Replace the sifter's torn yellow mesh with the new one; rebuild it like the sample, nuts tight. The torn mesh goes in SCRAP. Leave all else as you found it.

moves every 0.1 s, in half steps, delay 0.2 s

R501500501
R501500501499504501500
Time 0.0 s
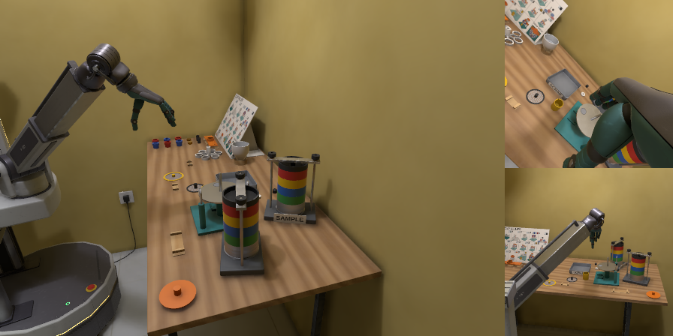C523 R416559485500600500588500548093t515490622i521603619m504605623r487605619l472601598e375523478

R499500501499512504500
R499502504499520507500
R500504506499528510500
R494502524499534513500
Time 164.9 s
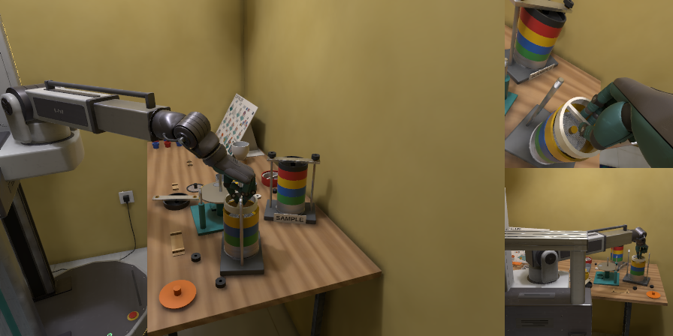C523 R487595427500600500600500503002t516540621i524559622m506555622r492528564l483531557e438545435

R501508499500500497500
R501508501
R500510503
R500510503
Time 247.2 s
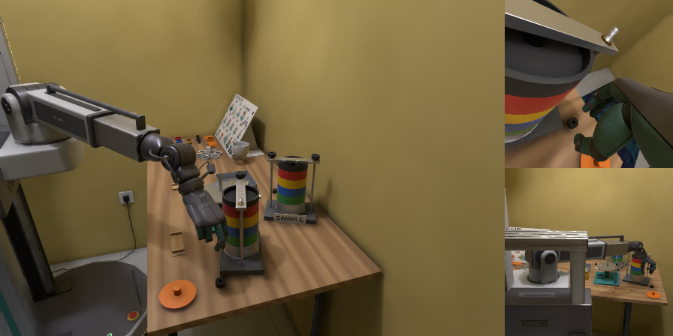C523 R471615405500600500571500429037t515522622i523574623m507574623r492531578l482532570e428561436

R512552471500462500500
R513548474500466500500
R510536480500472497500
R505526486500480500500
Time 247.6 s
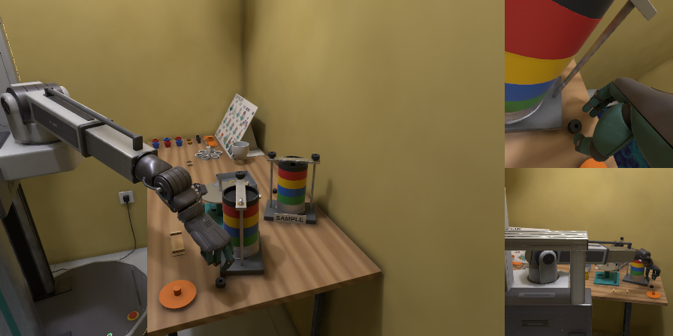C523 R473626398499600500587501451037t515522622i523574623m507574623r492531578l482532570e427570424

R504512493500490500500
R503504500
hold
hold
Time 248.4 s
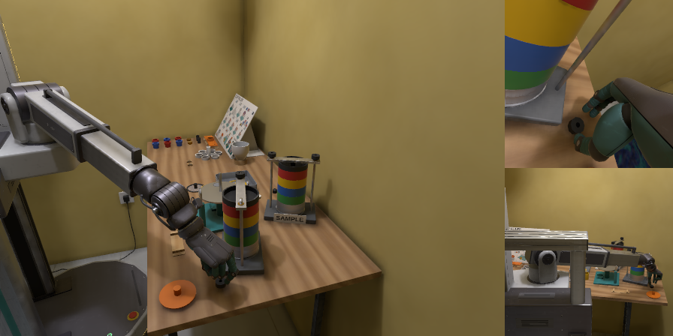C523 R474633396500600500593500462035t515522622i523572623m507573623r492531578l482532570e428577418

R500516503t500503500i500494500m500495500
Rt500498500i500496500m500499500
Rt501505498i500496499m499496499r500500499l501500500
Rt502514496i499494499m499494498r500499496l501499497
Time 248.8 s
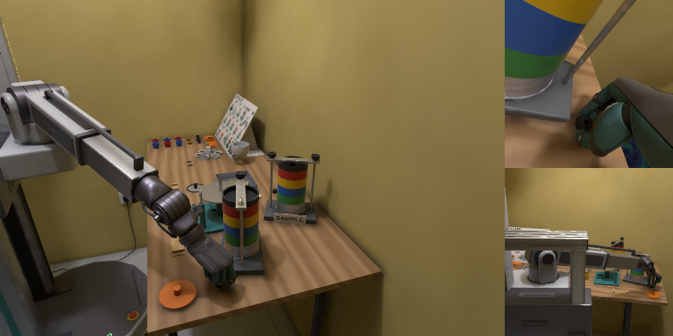C523 R474638397500600500593500462023t515528622i524566623m507566623r492531578l482532570e428582418

Rt503519494i499493498m499492497l502499496
Ri499492498r500499496
R501498501i499489498m500491497r500499496l502500496
R503482500500498500500t501516495r500499496l501499496
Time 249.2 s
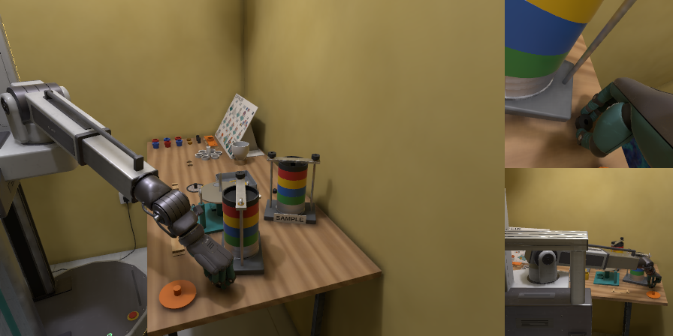C523 R474638397500600500593500462020t515530621i524566623m506564622r492530575l483531567e428582418

R507462495500492500500r500499496
R512438489500480500500m500492497r500499496l501499496
R519418485500472500500t502518494r500499496l501500496
R522406485500466500500
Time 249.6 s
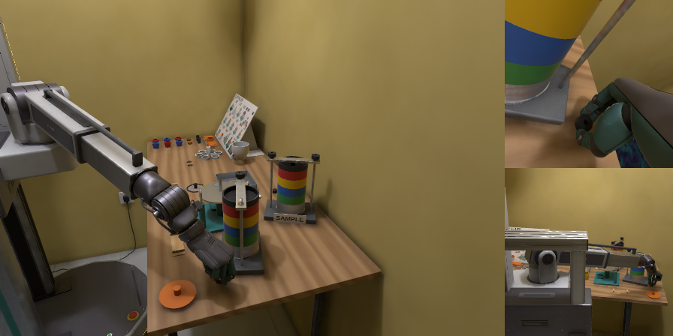C523 R475632396500600500594500466020t515529622i524564623m506563622r492529571l483530562e428579417

R523400489500464500500i498491498r500499496l500500498
R524398494500466500500
R524398500500466500500r500500496l500501498
R522400506500466500500
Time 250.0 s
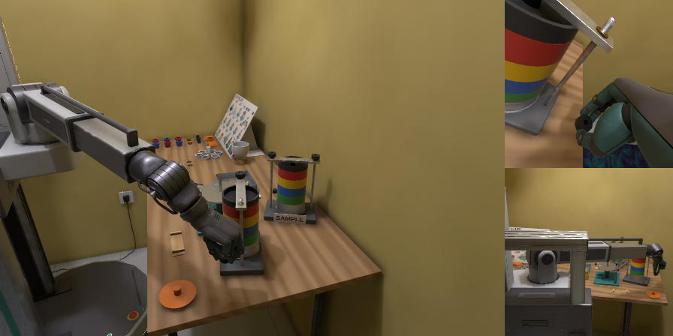C523 R479612393500600500600500491020t515529622i524564623m506563622r492528567l484530558e431562408

R521402513500466500500
R521408524501464501500
R520416534501464501500r500501498
R520430547500464500500
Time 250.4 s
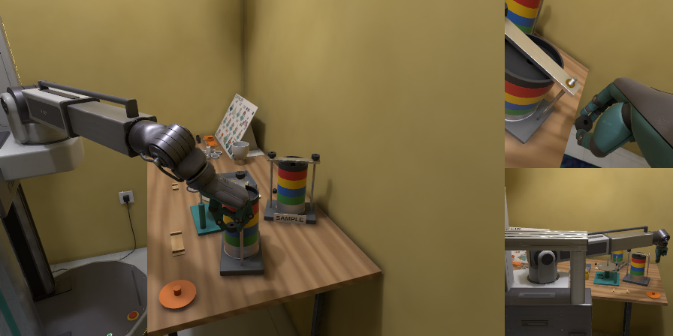C523 R484590394500600499599500517020t515529622i524564623m506563622r492528565l483531556e437543403

R518446558500466500500
R513464557501474501500
R508480545501482501500
R506490527503490500500
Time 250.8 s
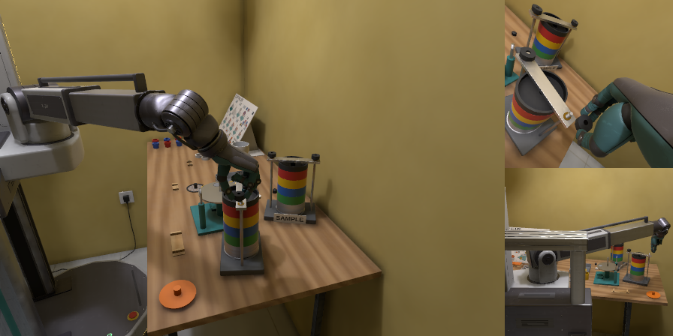C523 R488576405500600499591501542020t515529622i524564623m506563622r492529564l483531556e444530404

R503496511
R500500503500500500500
hold
Rt504519493
R501504501
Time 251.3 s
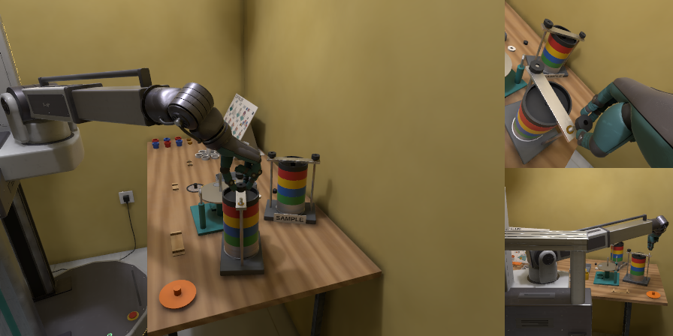C523 R488575409500600500588500548020t515529622i524564623m506563622r492529564l483531556e446527407

R501508501501500501500
R503510503t502518494
R503510503503500500500
R500510503503500500500
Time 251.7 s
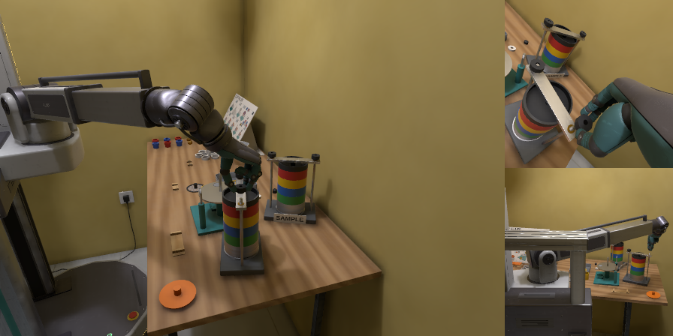C523 R488576409499600501588500547020t516529622i524564623m506563622r492529564l483531556e446528407

R500510503501500501500
R503510503501500501500
R503510503501502501500
R501510501501506501500
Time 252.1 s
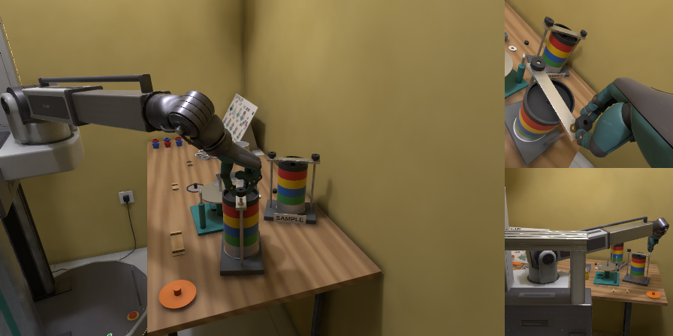C523 R488578409499600502588500548020t515529622i524564623m506563622r492529564l483531556e446530406

R500510503500508500500
R500508503500510500500
R500510503500512500500
R501510501500512500500
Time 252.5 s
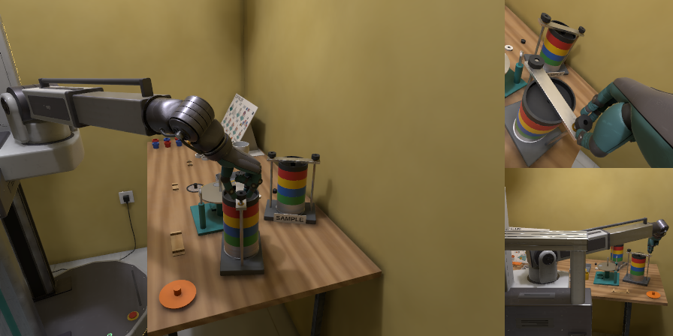C523 R488580409499600503590500544020t515529622i524564623m506563622r492529564l483531556e446533406

R503510503500512500500
R501510501499510499500
R501510501499510499500m500494498
R501500501499496501500
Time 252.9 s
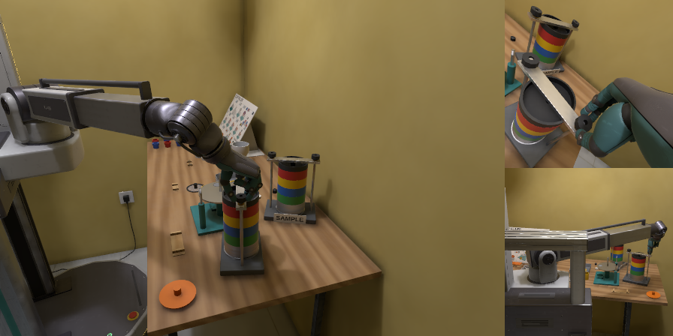C523 R488582409499600504594499535019t515529622i524564623m506563622r492529564l483531556e444534408

R501498501
hold
hold
hold
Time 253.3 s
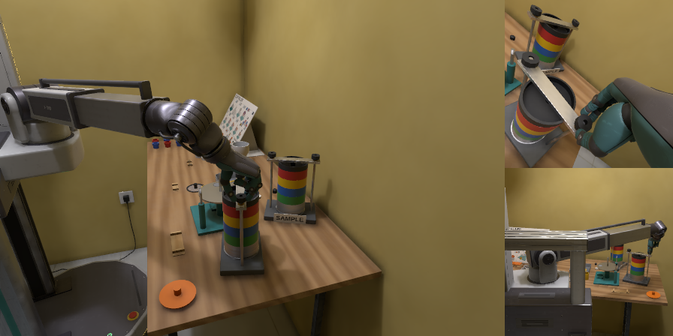C523 R488582409499600503593500536020t516529622i524564623m507563622r492529564l483531556e444534408

hold
R500500503497544500500
R499500504496588499500
R498500506496604499500
R500500506494606500500
R500500506496606502500
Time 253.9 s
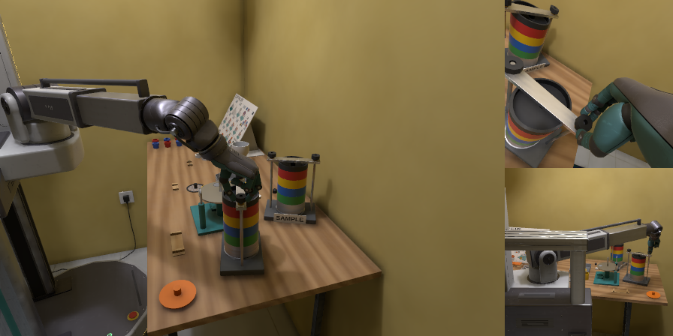C523 R488582409500600502600500505020t515529622i524564623m507563623r492529564l483531556e440534417

R500500506497606500500
R502500504497606500500
R502500504499606501500
R504500504499606501500
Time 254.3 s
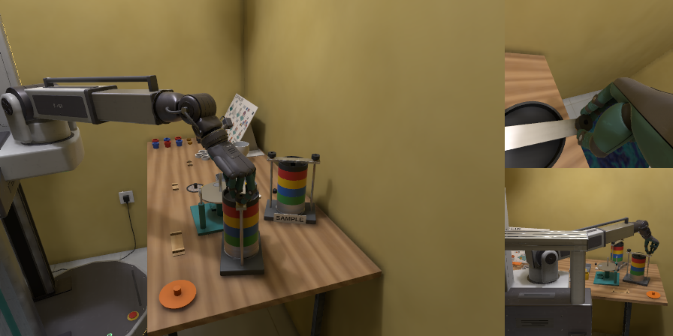C523 R488582409500600501574501433020t514529622i524564623m507564623r492529564l483531556e443534436

R504500504499606501500t504513496i499493499m499494498
R504500504499606501500t502505499i500498500m500498500
R504500504500592503500t501500500i500501500m500501500r500500501
R503500503500518503500t500499500r500500501
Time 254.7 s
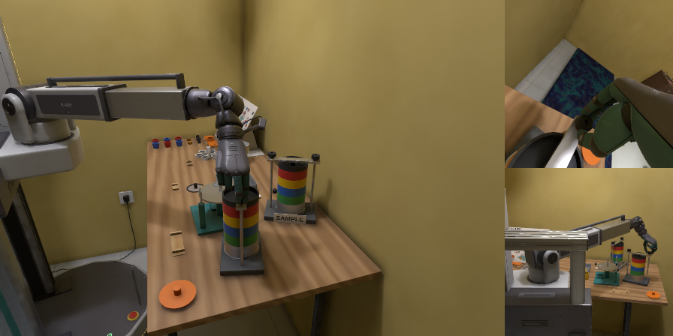C523 R488582409501600501505501400020t513529622i524564623m507564623r492529564l483531556e459534446

R503500503500436503500i500501500m500501499r500500499
R500500503499396501500t501499500i500501500r500500499
R500500503500390500500t500497500i500503500m500503500
R500498503500388500500t501495500i500507500m500505500r500500503l500499504
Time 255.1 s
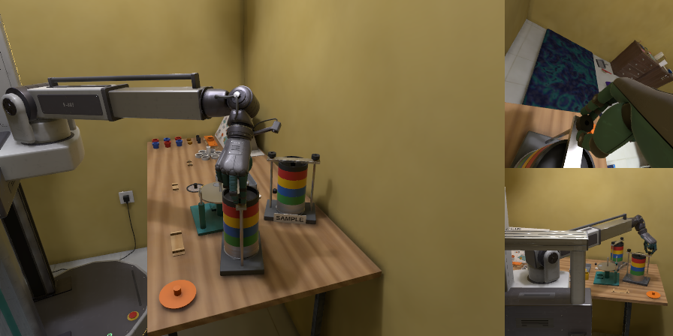C523 R488583409500600501491501400023t513528622i524566623m507566623r493529565l483531556e464534446

R500498500500388497500i500505500m500505500r499501506l499500505
R500498500500388497500t501499500m500503500l500499508
R500498500501388499500t501503500i500492499m500497500r499502510l499502512
R501498499501388499500t501506500m500495500
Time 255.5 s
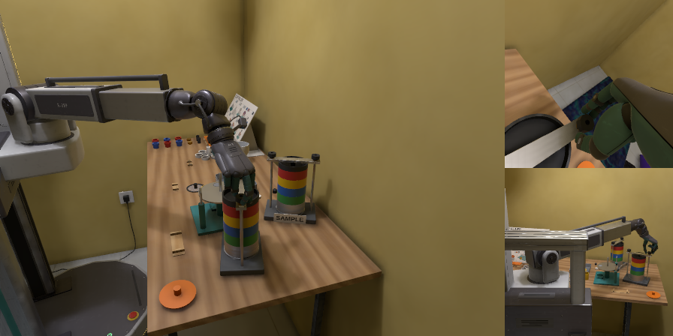C523 R488583410499600501567501426032t514523622i524571624m507571623r492529567l483531559e445534438

R503498500501388499500m500495500
R503500500501388499500t500505500i499498500m500495500
R501500501503404497500t500501500m500496500
R501498501504480498500t500506498i499494499m500497499r500500499l501500500
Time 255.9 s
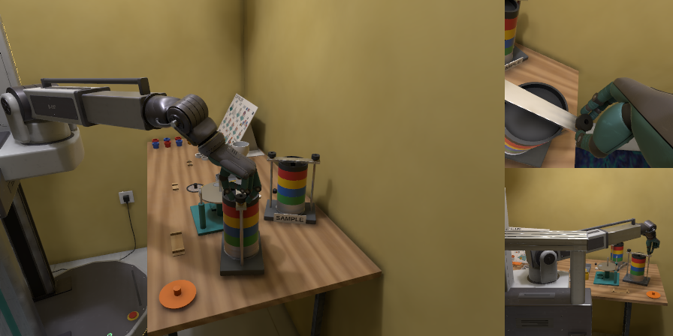C523 R488583409499600499600501499024t515528622i524566623m507567623r492531578l482532570e440534420

R500500503503562500500t501512496i499490498m499496498r500499496l501499496
R499500504500602500500t501518493i498488497m499493496l502499496
R502498504499610501500t503517494r500499496
R502498504500610500500i498488497m500492497r500499496l502500496
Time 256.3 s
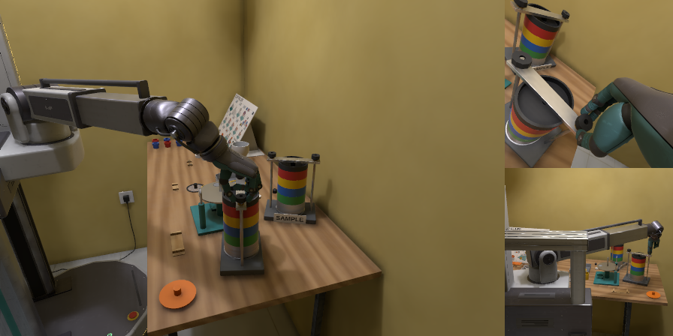C523 R488583409500600501599500516021t514529622i524565623m506565623r492531577l482532569e441535415

R502498504499612499500r500499496l501499496
R502496504497612500500r500499496
R503496503499612501500r500499496l501499496
R503498503499612501500
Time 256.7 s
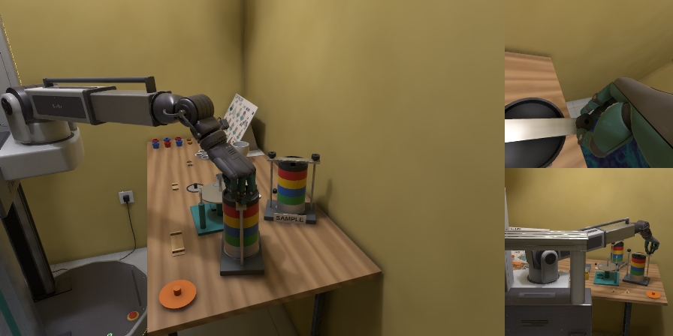C523 R488583409500600501579501438019t514530621i524565623m506564622r492530573l483531564e442535435

R503496503499612501500t502513496i498491498m500494498r500500497
R506496502497612503500t501504499i499497500m500498500r500500501l500500501
R506496502497598503500t500500499i500501500m500501500l500500502
R503496503500522503500t501500500r500500502
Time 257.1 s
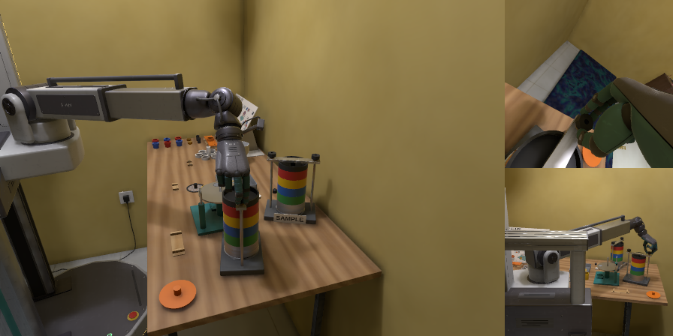C523 R488583409501600501508501400019t514530621i524565623m506564622r492529569l484530560e458535445

R501498501500438503500t502500500i500501500m500501500
R499498501499396501500t501499500i500502500
R500500503500388500500t500498500i500504500m500503500
R500500503500388500500t499497499m500504499
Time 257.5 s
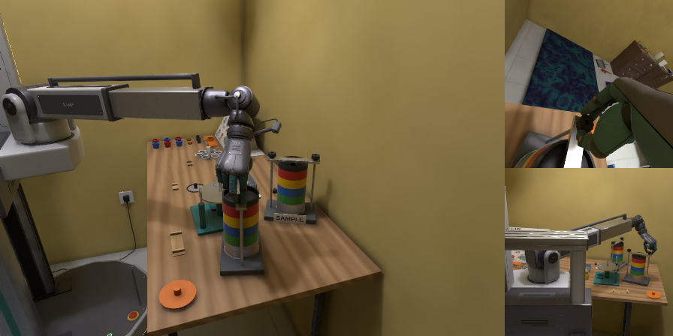C523 R488583409500600501490501400023t514528622i524566623m506566623r492529571l483530562e464534446

R500500500501390499500m500503499
R500498500501390499500t500499500i500502500m500501500r500501501l500500502
R500498500501388499500t501501501i499495500r499502507l499502509
R501498499501388499500t501504501i499493500m500497501
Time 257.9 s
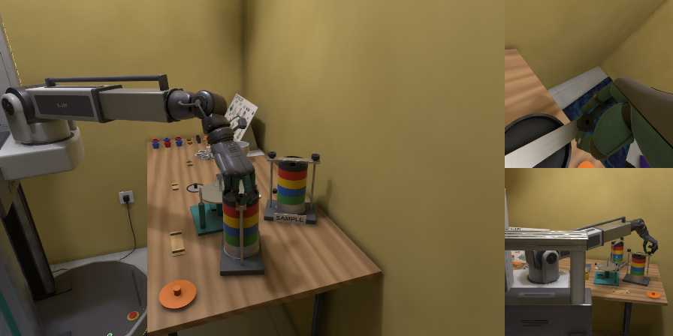C523 R488583410499600501567501426029t514525621i524569623m506570622r492529571l483530562e445535438

R503500500501388499500m500496501
R503500500501388499500t500505500i500497499m500496500
R503498500503402497500t500504500m500496500l500501501
R501498501503480500500t501506498i499493499m500497499r500500498
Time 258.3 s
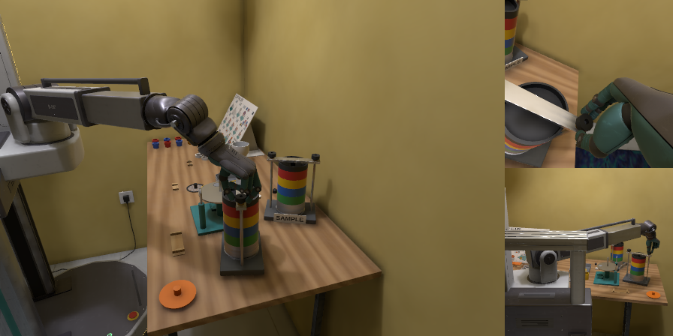C523 R488583409499600499600501498024t515528622i524567623m506568623r491531578l482532570e440534420

R500500503503562500500t501512496i499490498m500495498r500499496l501500497
R499500504501602501500t501515495i498489498m500494497
R502498504500610500500t502516495i498488498m500493497r500499496l502499496
R502498504499612499500t503515494i498488497r500499496l502499496
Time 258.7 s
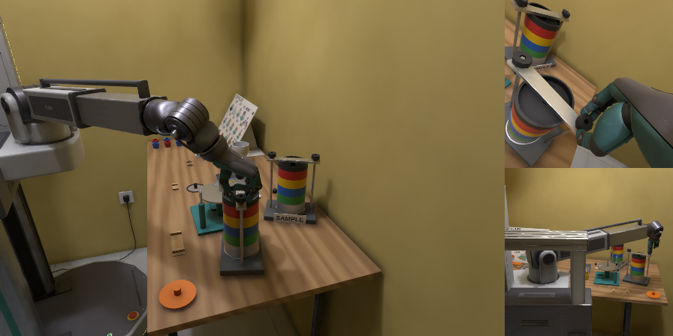C523 R488583409500600500599500516021t515529622i524565623m506565623r491531578l482532569e441535415

R502498504499612499500t504516494r500499496
R503498503499612501500r500499496l501499496
R503498503499612501500r500499496l501499496
R503496503499612501500
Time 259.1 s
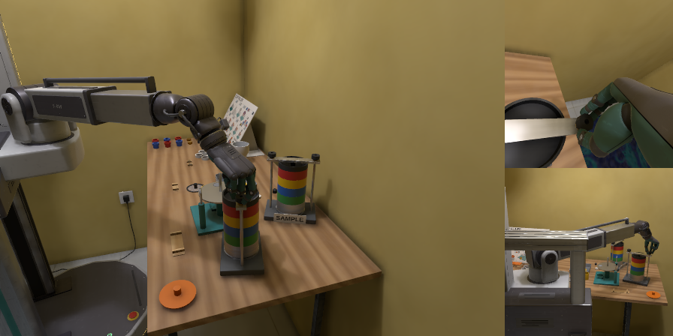C523 R488583409501600501579500438019t514530621i525565623m506565622r491530574l484531564e441535435

R503496503499612501500t503512496i498491498m500495498r500500497
R504498501497612503500t501504499i499497499m500498499r500500501l500500501
R506496502499606504500t500499500i500501500m500501500
R504496501500568503500
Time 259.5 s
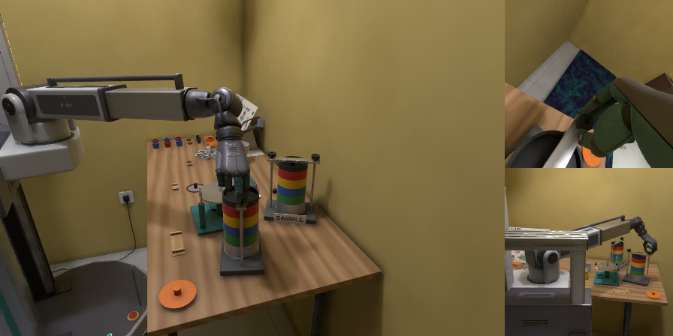C523 R488583409501600501508501400019t514530621i525564623m506564622r492529570l484530560e458535445

Rt501500500i500501500m500501500l500501502
Rt501500500i500501500m500501500
Rt501498500i500503500m500503500
Rt501496500i500504500m500504500
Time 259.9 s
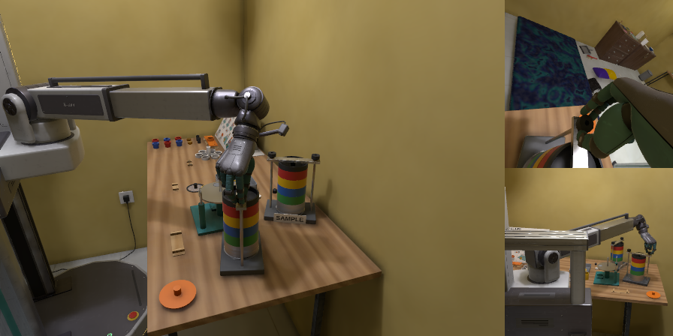C523 R488583409501600500459501409023t513528622i525566623m506566623r492529572l484530561e472534445

Rm500502500
R502500504500484500500t501498500i500503500m500501500r500501502l500500503
R502500504500442500500i499502500m500501500r500501503l499501506
R500498506500404500500i499501500r500501503
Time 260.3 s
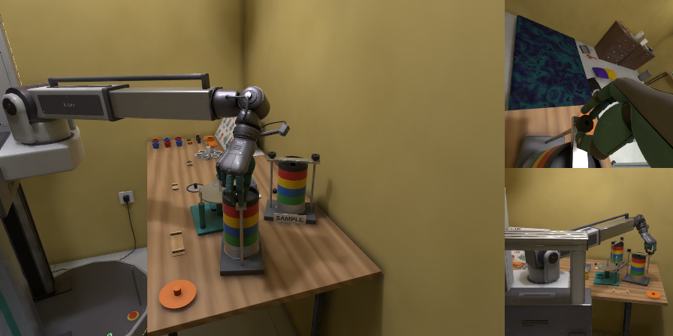C523 R488583409500600501459501409030t514525622i525569623m506570623r492529572l484531562e473534445

R499498504500390500500r500501503l499501505
R499498501499388499500
R499500501499388499500r500501502
R499500501500390497500l500501502
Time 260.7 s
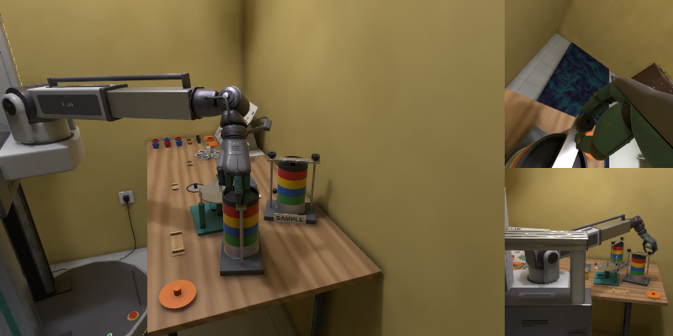C523 R488583410499600501517501401032t515524622i524571623m506571623r492530576l482531568e457534445

R500498500501388499500
R501498499501388499500t500502500i500497500m500498500
R501498499501388499500t500505500i500494500m500495500
R501498499503390497500
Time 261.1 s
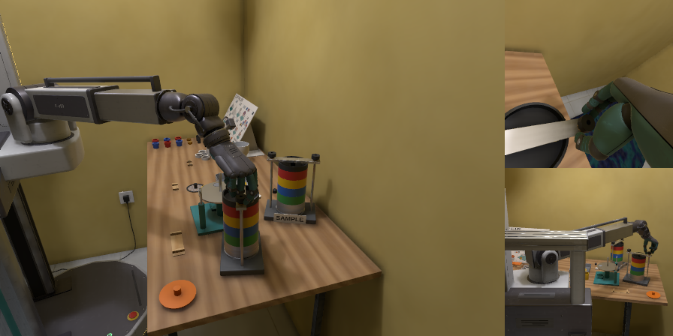C523 R488583410498600500584501446032t515524622i524571623m506571623r492531578l482532570e442535434

R503498500504388498500t500504500i500494500m500495500
R503498500501422499500t500501500m500496500
R501500501501506499500t500505498m500498499r500500499
R500500503503578500500t500513496i499495499m500496498r500499496l501499497
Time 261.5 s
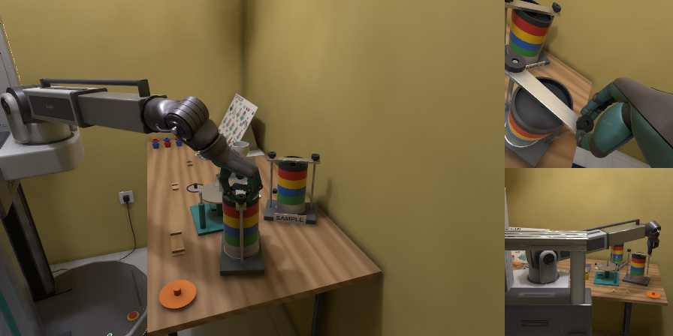C523 R488583410499600499597501525023t515528622i524565623m506566623r492531578l482532570e442534414

R500500503500608500500t501519494i498492498m499493497l502499496
R502498504499612499500t502517495m499491497r500499496
R502498504499612499500t503517495i499490498m499490497r500499496l502499496
R502498504499612501500r500499496l501499496
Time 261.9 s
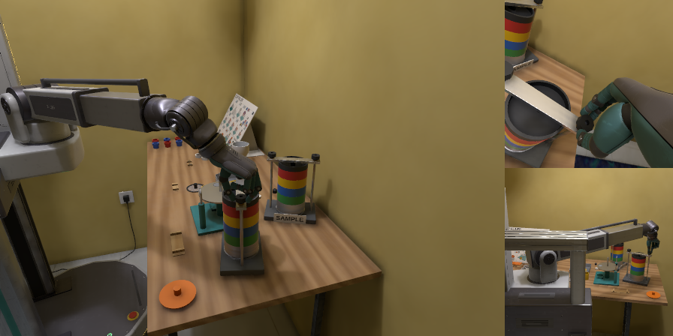C523 R488583410499600501599501489020t514529621i524564623m506566623r492531576l482531568e440535422

R504498504499612501500m500490496r500499496
R504498504497612500500r500499496l501499496
R502498504497612500500r500499496l501500497
R502498504499612501500t502510497i498495499m500494498r500500498l500500499
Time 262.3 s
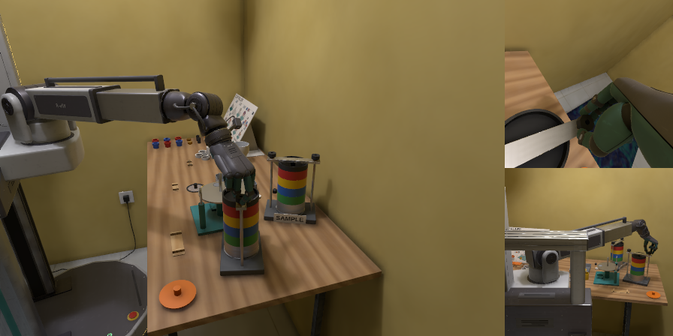C523 R488583410500600502559502420019t514530622i525563623m506565623r492530572l484530563e446535440

R504498504499612501500t500502500i500499500m500499500r500500501l500500502
R504498504497578503500t500499500i500501500m500501500r500501502
R502498504497494503500
R499498504500422503500t501499499i500501500m500500499
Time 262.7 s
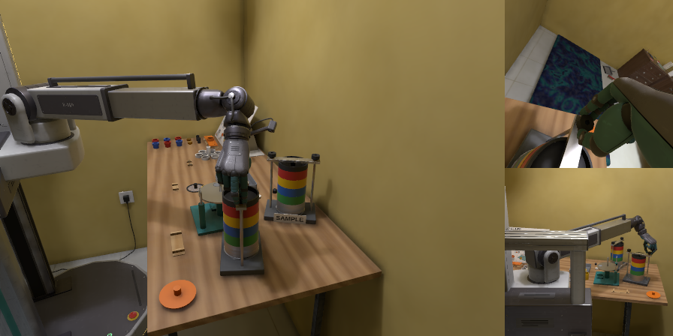C523 R488583410501600501481501402020t513530622i524564623m506566623r492529570l483530561e466535446

R499498504501394501500t501499500i500501500
R500500503500388500500t500495500i500504500m500503500
R500500503500388500500t501495500i499507499m500505500r500500503l500500502
R500498500501388499500t501496500i499506499m500506500r499501503
